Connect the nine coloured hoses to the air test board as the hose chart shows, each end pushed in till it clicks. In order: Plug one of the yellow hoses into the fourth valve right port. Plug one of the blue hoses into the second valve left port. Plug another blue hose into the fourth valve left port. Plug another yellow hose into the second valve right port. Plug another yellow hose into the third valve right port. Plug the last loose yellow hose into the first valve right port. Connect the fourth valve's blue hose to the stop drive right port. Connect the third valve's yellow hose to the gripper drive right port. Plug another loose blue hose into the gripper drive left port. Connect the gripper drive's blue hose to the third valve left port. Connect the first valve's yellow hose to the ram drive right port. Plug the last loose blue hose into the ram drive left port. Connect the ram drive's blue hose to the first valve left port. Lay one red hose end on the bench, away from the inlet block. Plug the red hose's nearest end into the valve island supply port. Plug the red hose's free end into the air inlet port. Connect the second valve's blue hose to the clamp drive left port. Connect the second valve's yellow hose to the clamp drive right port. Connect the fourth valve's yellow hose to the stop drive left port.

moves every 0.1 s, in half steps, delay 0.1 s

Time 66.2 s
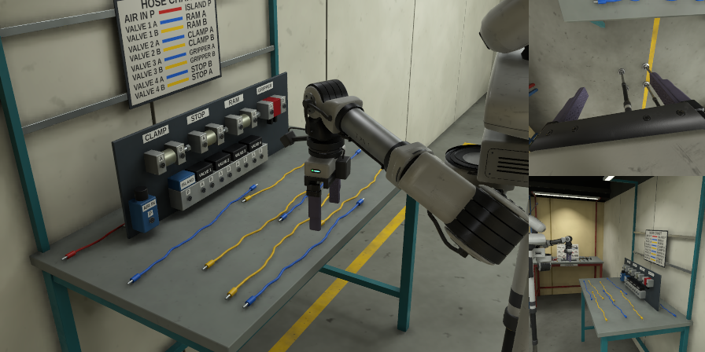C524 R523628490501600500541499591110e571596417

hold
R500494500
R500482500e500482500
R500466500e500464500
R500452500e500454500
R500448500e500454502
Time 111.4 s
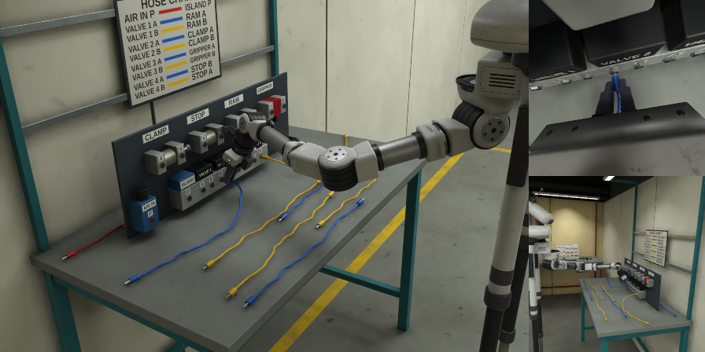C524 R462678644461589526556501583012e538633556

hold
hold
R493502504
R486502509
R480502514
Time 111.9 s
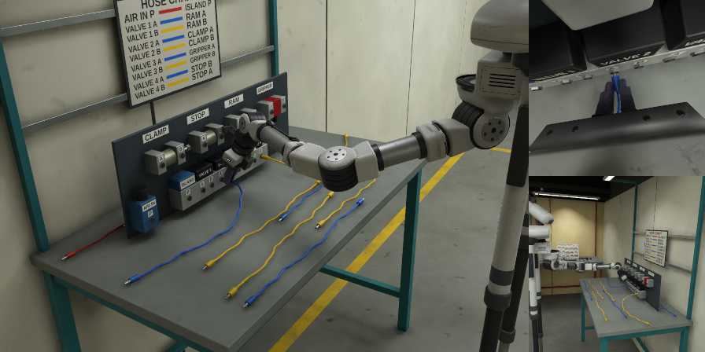C524 R462678644462589525557501582012e538633557

R476502515
R475502517
R483500510
R490500506
R495500503
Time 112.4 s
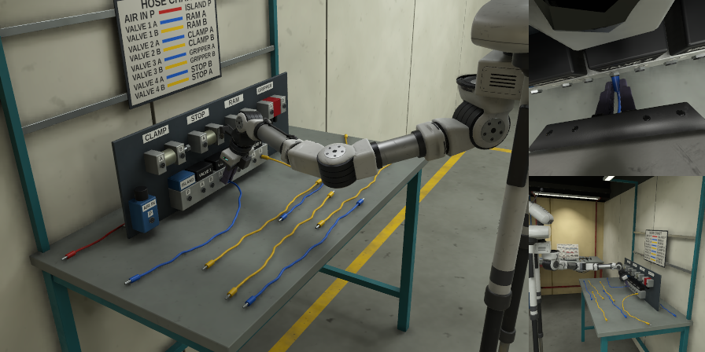C524 R461678645463590525557501582012e538632559

R500500500
R502498499
hold
hold
R502498499500500500514
hold
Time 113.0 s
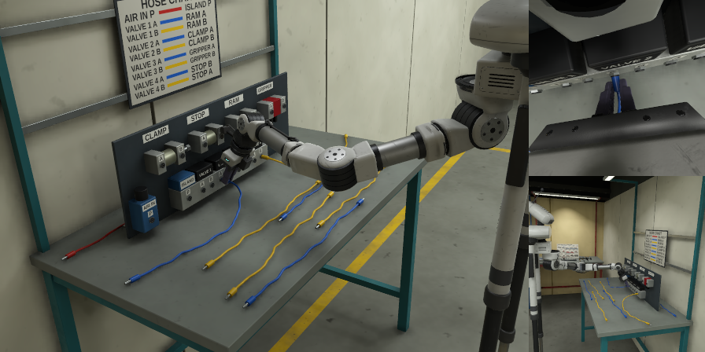C524 R461678645461589526557501582012e538633557

R502498499
hold
hold
hold
R500498500
R507486496500496500500
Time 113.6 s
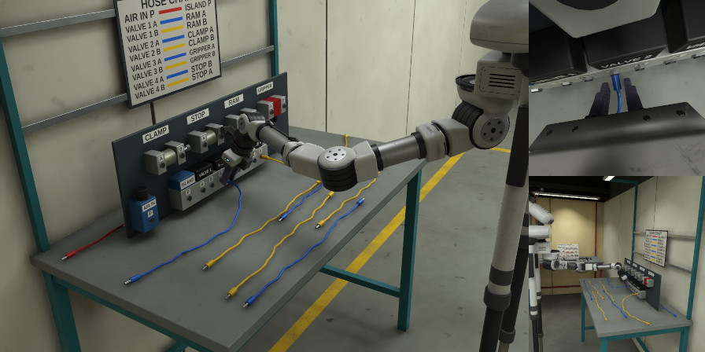C524 R461678644461589526556501583026e538633557

R515474489500488500500
R521468482500476500500e501486480
R524466477502468500500e499484479
R527468473502464500500e501488480
R530472470500462502500e503492480
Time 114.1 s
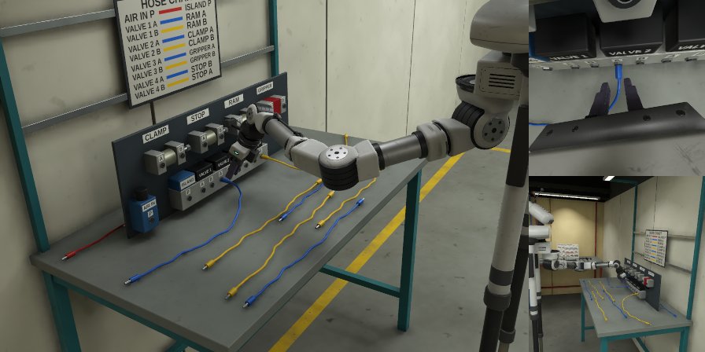C524 R466670640456588517537500593026e538630552

R534478469500462500500e502492484
R536486467500464500500
R537492466500464500500
R537496466500462500500
R537500466500462500500
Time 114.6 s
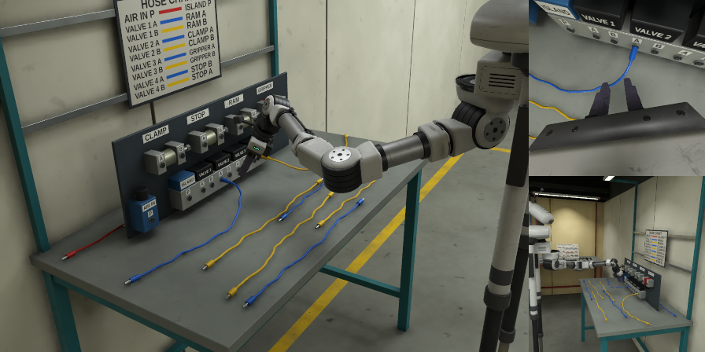C524 R476666631452588502504500600026e539631548

R537504466500462500500e505506487
R537508464500462500500e505508489
R537508464500462500500e504510493
R537512466500464500500e503510495
R536516467500464500500e502498492
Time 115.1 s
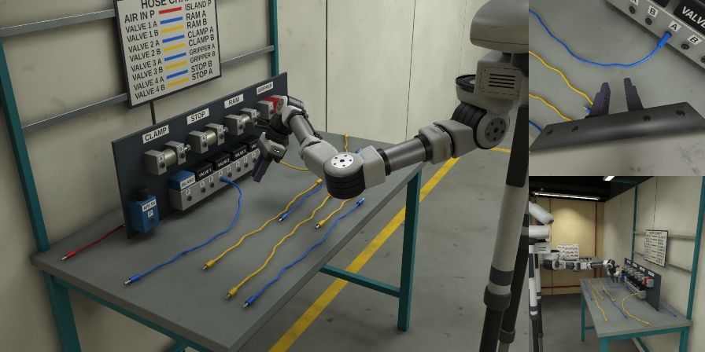C524 R486668622454588486470500595026e540633545

R536518467498462500500e500490492
R537520466498462500500e498482491
R534522467500464500500e500486492
R534522467500464500500e500486492
R534524469500462500500e499486494
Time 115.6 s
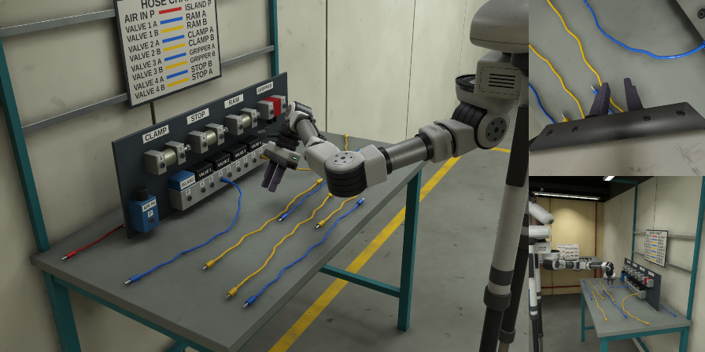C524 R495674613461587471440500580026e541630542

R534528469500462500500e497482495
R532528470498462500500e497482495
R531530472498464500500e499488496
R526526477500474500500e499482496
R521524482500484500500e499482494
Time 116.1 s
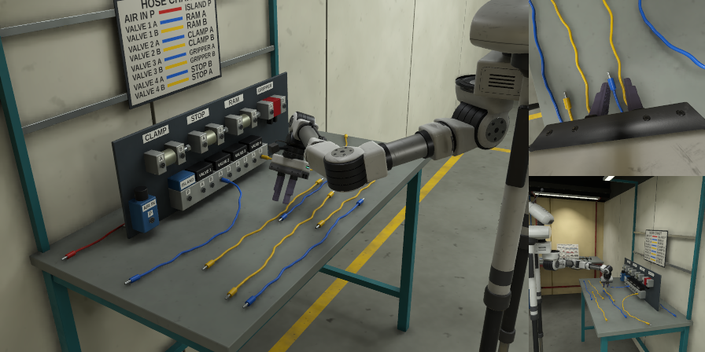C524 R503681605471587459418500557026e540626541

R511514490500492498500e499486496
hold
hold
R500500502500500500500
hold
hold
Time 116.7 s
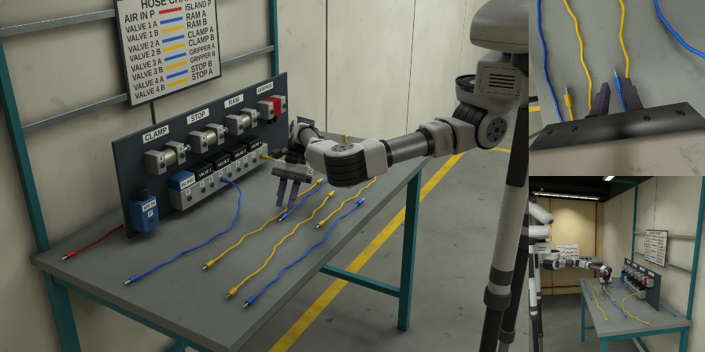C524 R505683604473587458416500554026e540624541

hold
R502512499500498500494e500498500
R502522499e500498502
R502526499500498500500e497492503
R502522499500498500500e497490503
R502512499e498484501
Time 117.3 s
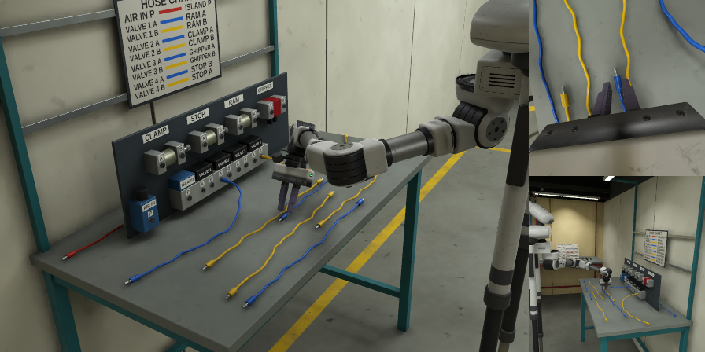C524 R505687604474587458415500552020e540623541

R502504499e498480501
R502506499e498482501
R502510499e497484503
R500512500
R500510500
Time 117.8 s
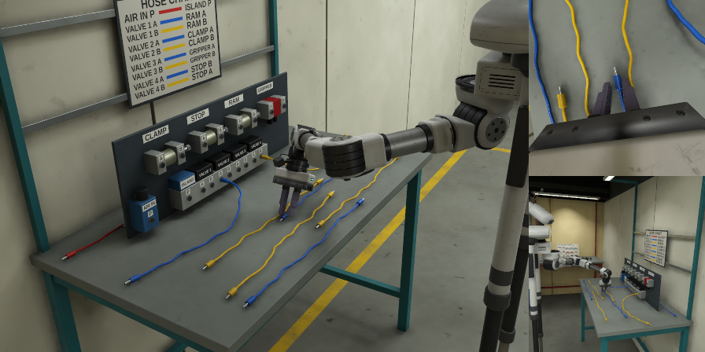C524 R506689603474587457415500552020e539619542

R500506500
hold
R500502500500500500480
hold
hold
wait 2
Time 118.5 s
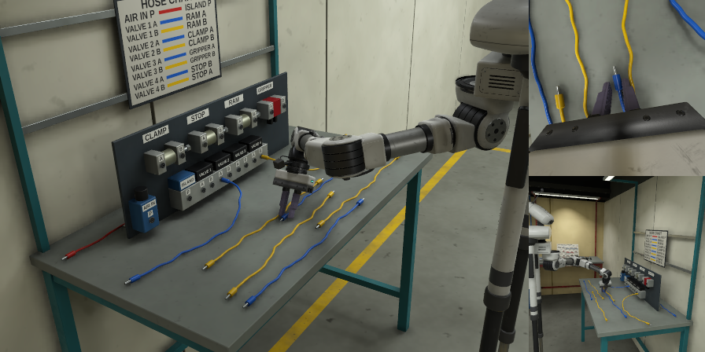C524 R506690603474587457415500552013e539619542

hold
hold
hold
R498486508500506500500
R496470516500514500500
R493460529500524500500
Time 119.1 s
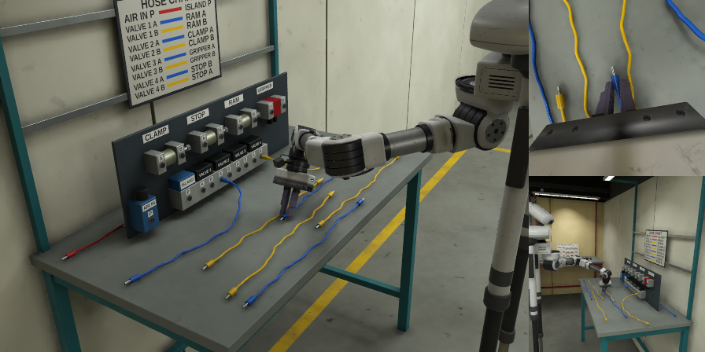C524 R505687605472587459417500556012e539618542

R492462541500532500500
R490468551500538500500e491472522
R489474555500540500500e493472523
R490480559500540500500e492482525
R490482561500538500500e494488525
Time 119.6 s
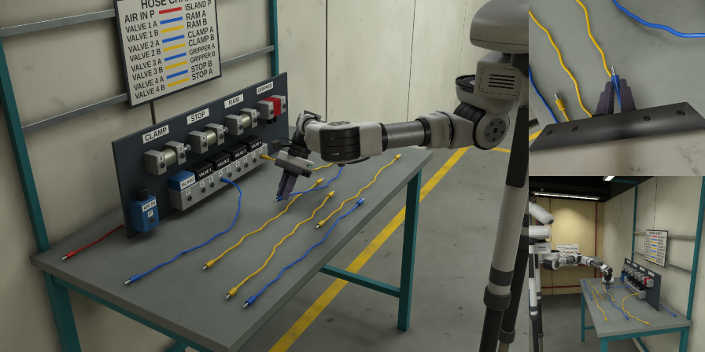C524 R503679618460587470440500580012e537611548

R490488561502538500500e495490521
R490488561502538500500e497486522
R490490561500538500500
R490492561500538500500
R489488563500538500500
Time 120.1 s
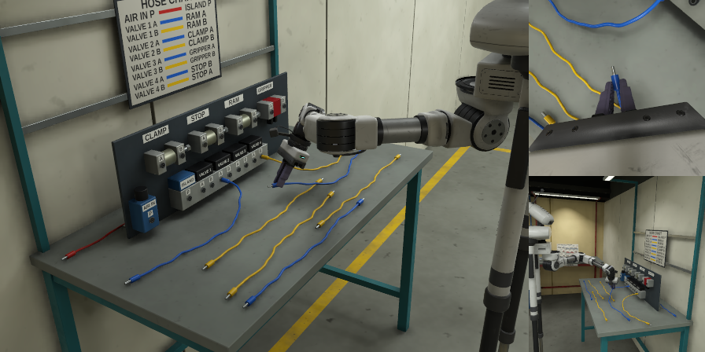C524 R500676635452587485471500596012e536609554

R492494562500540500500
R490496561502540500500e497494520
R490498561502538500500
R490498561500538500500
R491500564500540500500
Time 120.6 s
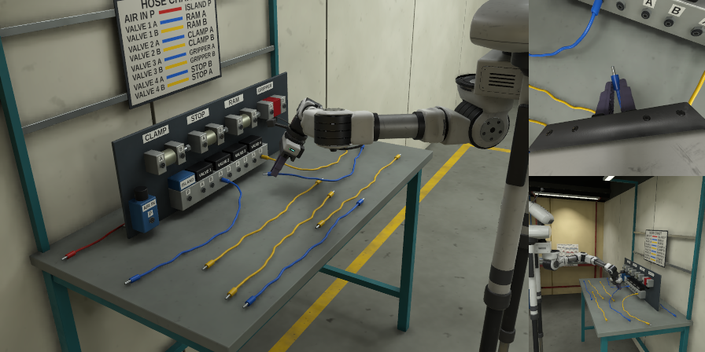C524 R497675651451587503506500600012e535608560

R489498563502538500500
R491500564502538500500
R492502562500538500500e499500529
R490506561500538500500
R488506559500538500500
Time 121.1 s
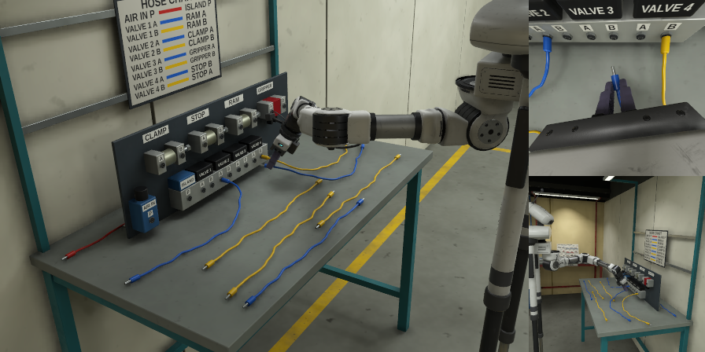C524 R494676668455587520540500591012e535610568

R489508555502536500500
R488514542502524500500
R488516532500510500500
R494510517
hold
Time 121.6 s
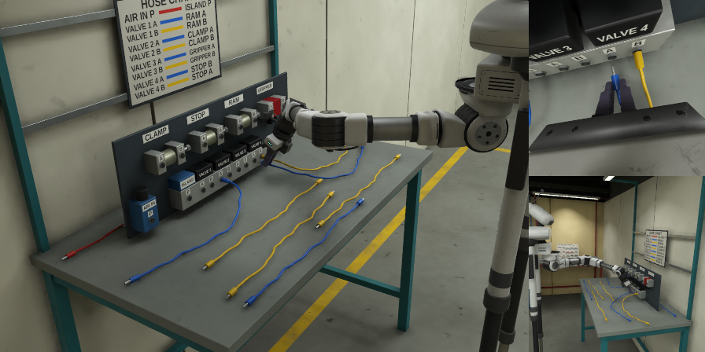C524 R492678678459587528556500583012e535614574

hold
hold
hold
R500500502
hold
R500500500
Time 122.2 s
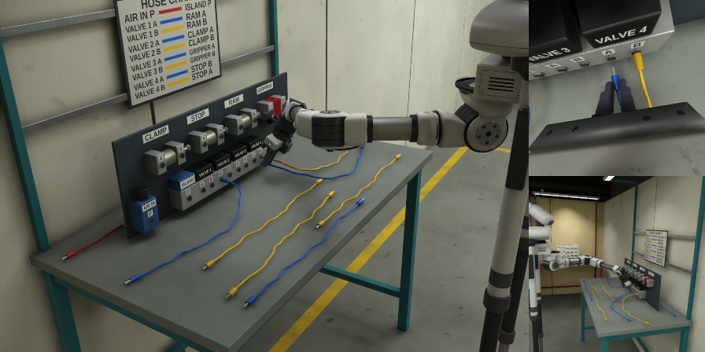C524 R492678678459587528556500583012e535614574

hold
hold
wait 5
R495498503e501492504
R490496508
R488498509
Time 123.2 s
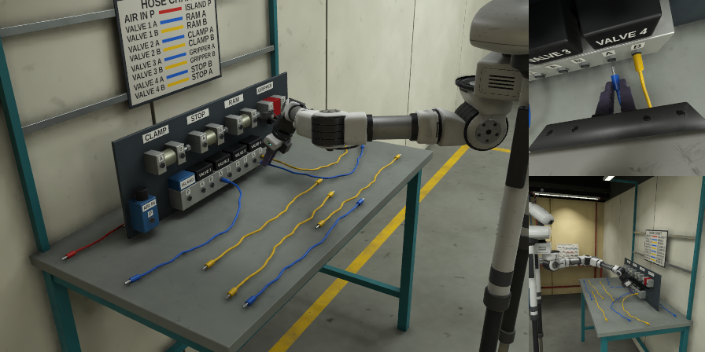C524 R490677679459587528556500583012e535613575

R490504508
R490500508
R492498506
R493500504
R495500503
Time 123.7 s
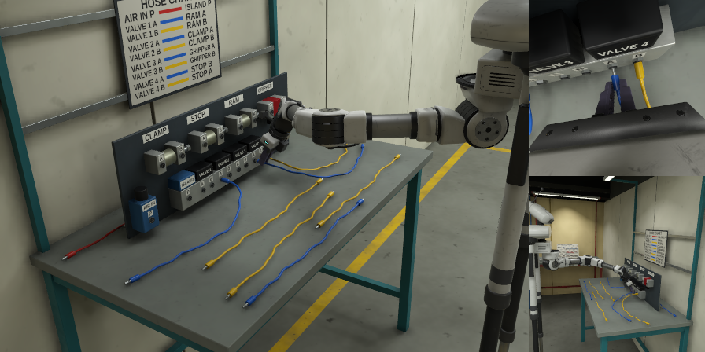C524 R489678680459587528556500583012e535613577

hold
hold
R488500507
R480500514
R476502515
R475500517501502502500
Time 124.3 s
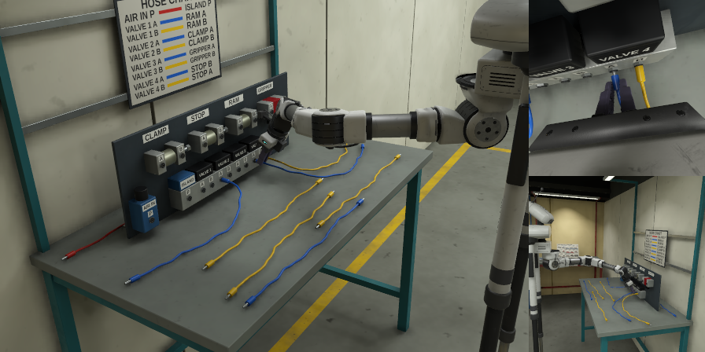C524 R487678681460588527556500583012e535614580

R476500515
hold
R490502506
R495500503
R500500500
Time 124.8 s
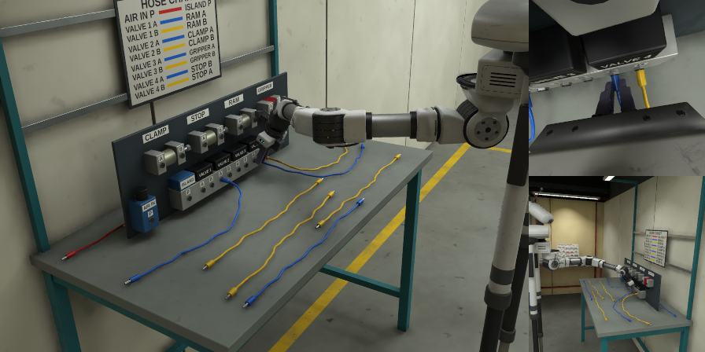C524 R486678682460588527556500583012e535614580

R502500499
hold
hold
R502500499500500500514
hold
hold
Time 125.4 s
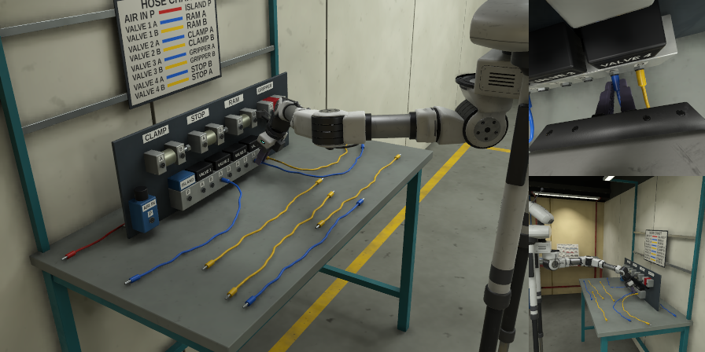C524 R486678682459587528557500582012e535615579

hold
R502498499
R507488496500504500500e498484489
R514474493500512500500
R521466489500524500500
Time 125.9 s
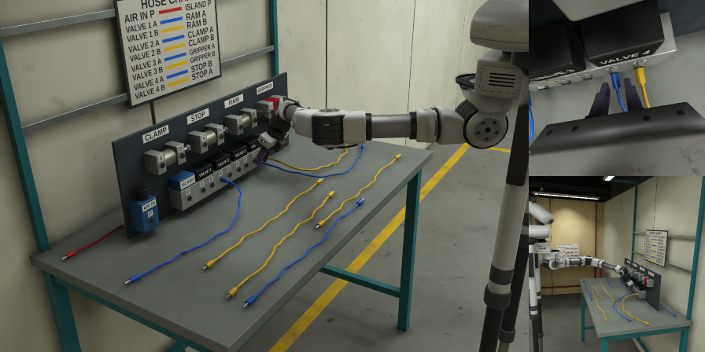C524 R487676681459587529558500581026e535612577

R528464486500532500500
R533468483500538500500
R537472482500540498500
R540478481500540498500e501494451
R543484481500538500500
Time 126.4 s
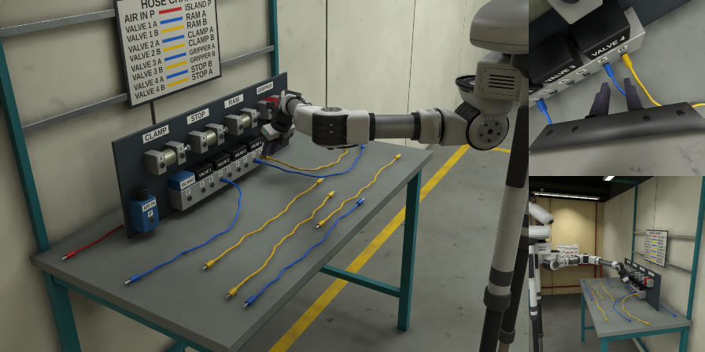C524 R496668677471587540581500559026e535610564

R545490482500538500500
R548498480500540500500
R546502480500540500500
R546506480500538498500
R545510482500538498500e504512474
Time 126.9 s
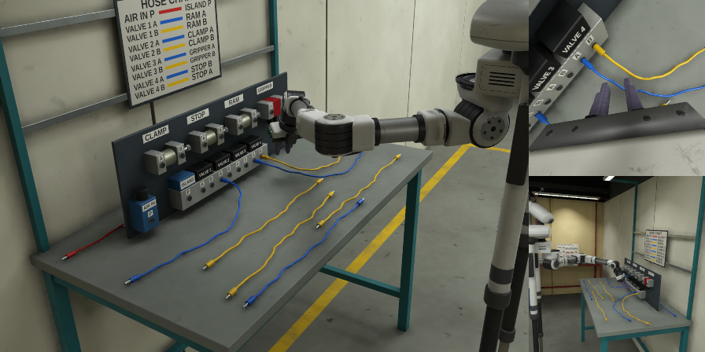C524 R508667672486587548596501527026e536613554

R545514482500540500500
R545516482500540500500
R543518481500538500500
R543522481498538500500
R541526483498540500500
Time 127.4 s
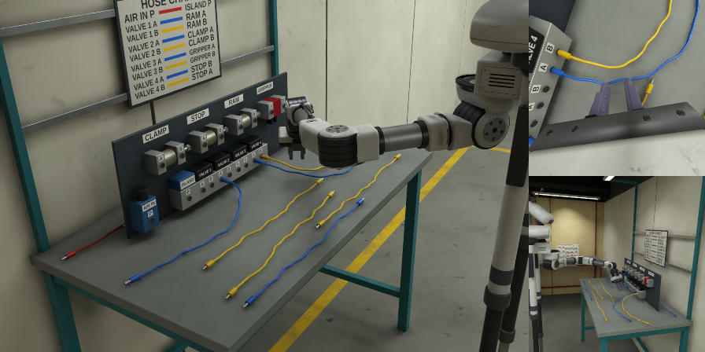C524 R520671667504587550600501492026e537618549

R541528483500540498500
R539528482500538500500e503522495
R539528484500538500500e502518499
R536530486500538500500
R530530486500530500500
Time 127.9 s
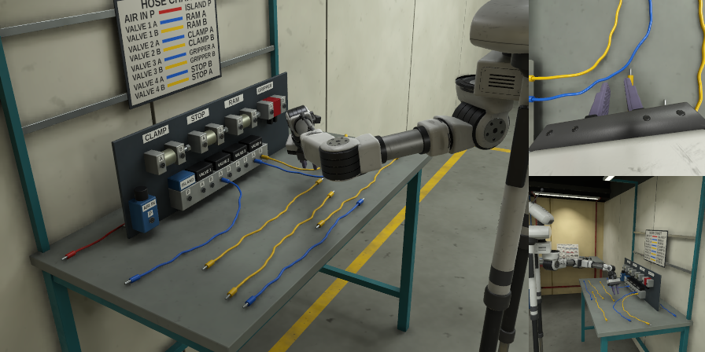C524 R530678663521587545590500457026e538625548

R523526489498520500500
R514514495
hold
R500500500500500500500
hold
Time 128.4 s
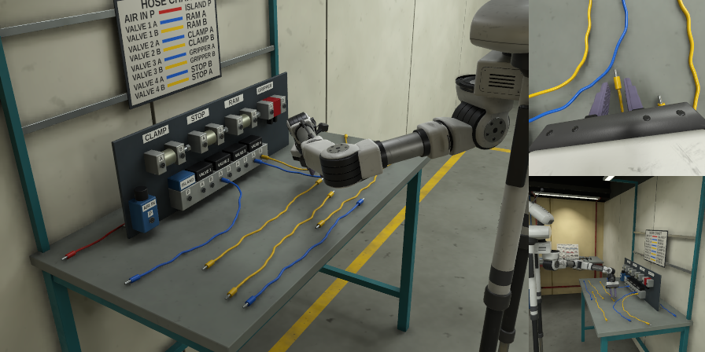C524 R534682661527587542584500446026e538627548

hold
R500510500500502500500
R500522500500506500500
R500530502500506500500
R500530502500506500500
R502526500
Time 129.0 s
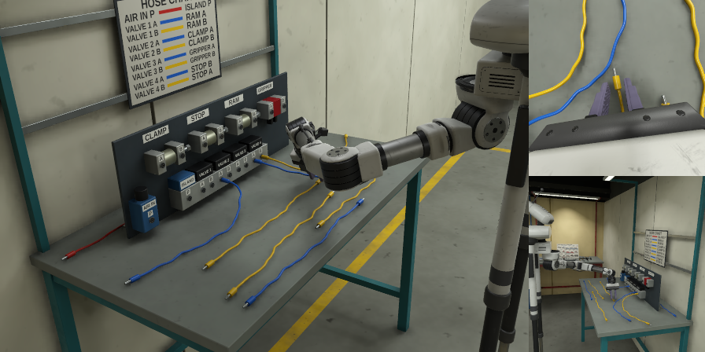C524 R534688661528587541582500443026e539631549

R500518500e502506500
R500510500e500498500
hold
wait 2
R500500500500500500474
hold
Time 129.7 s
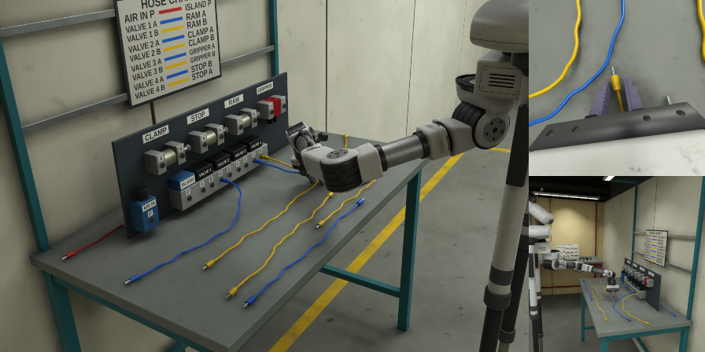C524 R534690661528587541582500443026e539631549

hold
hold
hold
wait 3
R501486494500494500500
R501472486500488500500
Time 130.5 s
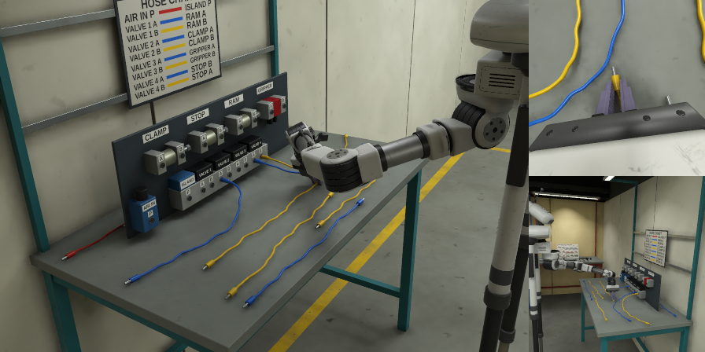C524 R534690661528587541582500443012e539631549

R490464483500476500500
R475466482500468498500e504474466
R462470485500464498500
R452474485500462500500
R451480489500462500500
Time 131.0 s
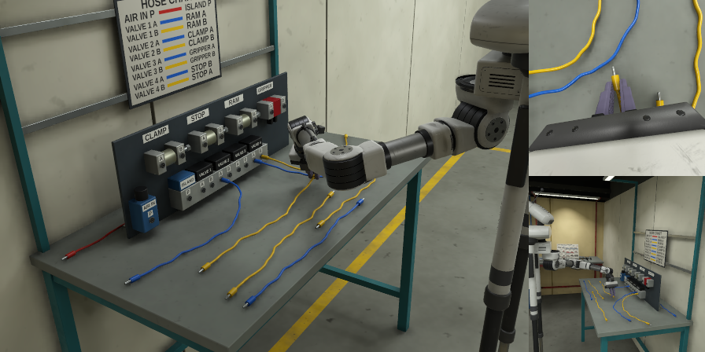C524 R529682657518587547594499466012e540625541

R449484490500462500500
R447486490500462500500
R447488490500462502500e500476492
R447490492500462502500e499474494
R447490492500462500500e498478500
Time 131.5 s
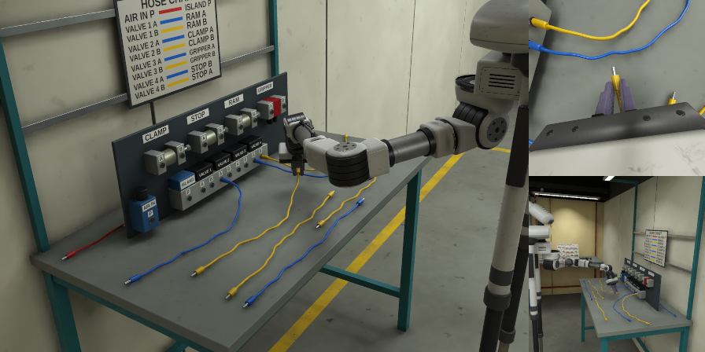C524 R515678654500587550600500500012e540620538

R447492492500462500500
R447494492500462500500
R446494493500462500500
R444494493500464500500
R444496493500464502500
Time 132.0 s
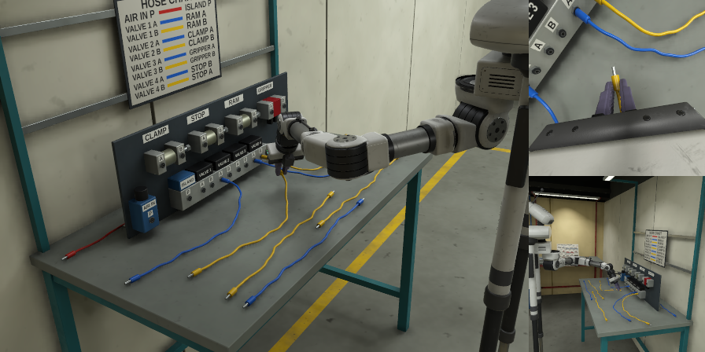C524 R501676652483587547594499534012e540617539

R446496493500462502500e494484515
R446498493500462500500e493486519
R446500493500462500500e493488523
R446504493500462500500
R446502495500462500500
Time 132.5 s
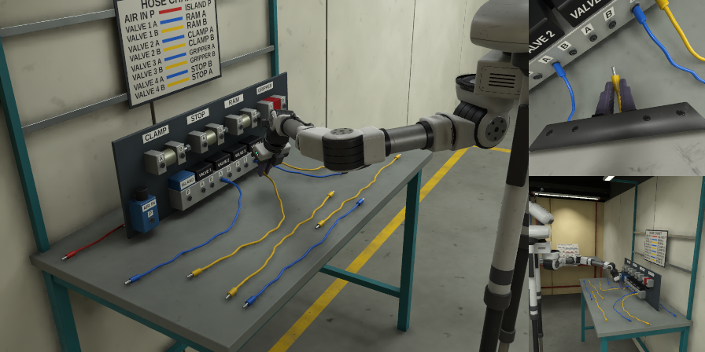C524 R486675650468587538577500564012e538615544

R448504496500464500500
R451508497500466502500
R459512499498478501500
R470514503500490500500e494498525
R483508502e497498512
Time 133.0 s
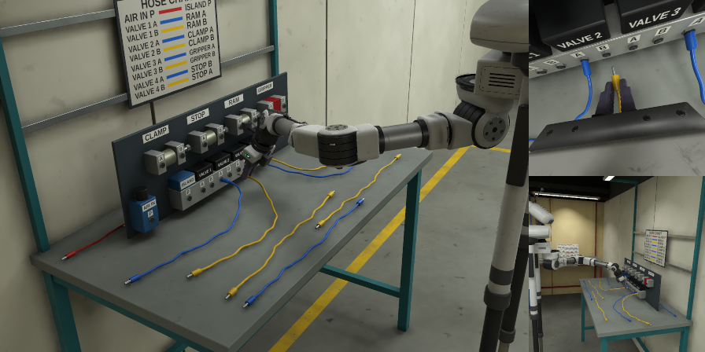C524 R474677649459587528557500582012e536615552

hold
hold
hold
hold
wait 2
R495502503
